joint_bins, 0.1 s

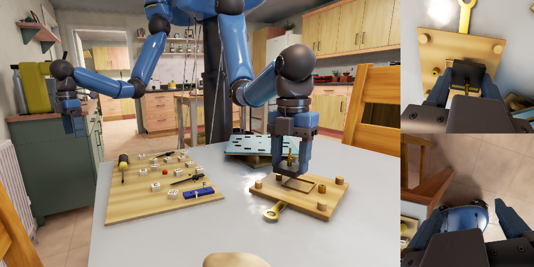R joints -8 28 83 0 -111 7, 590 -148 103, 0 0 -100, 0 -100 0, 94. L joints 50 20 90 0 -110 -56, 386 572 71, 1 0 -100, -11 -99 0, 52. Torso joints 655. Base. Camera 865 724 267, -73 -64 -24, -65 76 -5

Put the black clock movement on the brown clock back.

128 128 128 128 128 128 255 131 128 126 128 131 128 115 128 128 128 128
